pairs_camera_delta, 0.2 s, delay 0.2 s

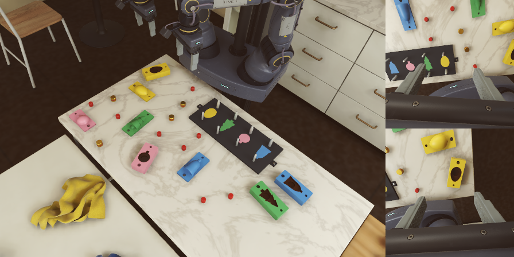R -188 -408 1299, 3 55 83, -65 -62 44, 78. L -21 -239 1107, -5 60 80, -54 -69 49, 78. Base. Camera 1956, 5 -61 -79

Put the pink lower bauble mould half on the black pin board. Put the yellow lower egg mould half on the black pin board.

R: position x=+18 y=+5 z=+85 rotation rx=+2.5 ry=+11.9 rz=+7.8 | L: position x=-43 y=+74 z=+11 rotation rx=-2.0 ry=+24.1 rz=+32.3 | base forward=+0 left=+0 turn_left=+0.0
